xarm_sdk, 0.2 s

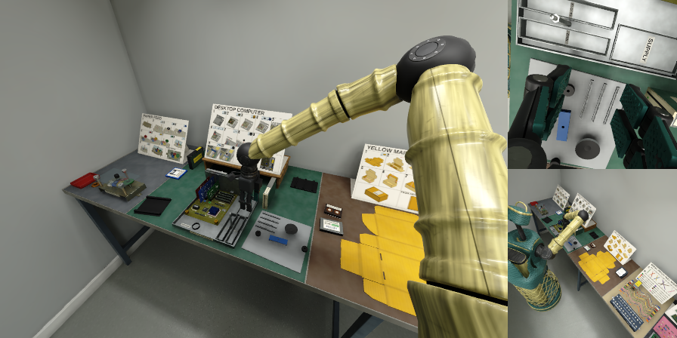R 698 -97 160, 1 0 -100, 81 -58 1, 55. Base. Head -10 35. Camera 136 -16 727, 81 -14 -57, -17 -98 0
arm.set_servo_cartesian([698.1, -96.9, 160.3, 179.6, -0.3, 54.5])
arm.set_gripper_position(418)
base.move(0.0, 0.0, 0.0)
head.move(-10.0, 35.1)

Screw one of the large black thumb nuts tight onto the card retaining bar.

arm.set_servo_cartesian([660.6, -114.9, 128.6, 179.7, 0.3, 53.8])
head.move(-9.9, 35.0)
